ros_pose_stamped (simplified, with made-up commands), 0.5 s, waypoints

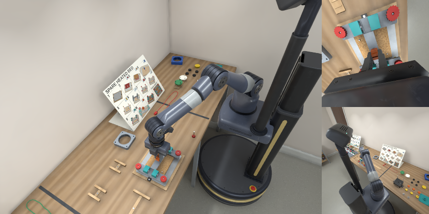R 331 576 902, 0 1 -100, -100 0 0, 18. Base. Camera 18 1006 1753, 39 -60 -70, -87 -49 -6
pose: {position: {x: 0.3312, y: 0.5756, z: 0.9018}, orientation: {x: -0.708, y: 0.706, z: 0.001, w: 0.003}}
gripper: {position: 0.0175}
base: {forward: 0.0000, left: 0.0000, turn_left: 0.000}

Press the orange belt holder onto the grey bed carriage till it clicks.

pose: {position: {x: 0.3329, y: 0.5741, z: 0.8996}, orientation: {x: -0.708, y: 0.706, z: 0.001, w: 0.003}}
gripper: {position: 0.0000}
base: {forward: -0.0001, left: 0.0001, turn_left: 0.000}
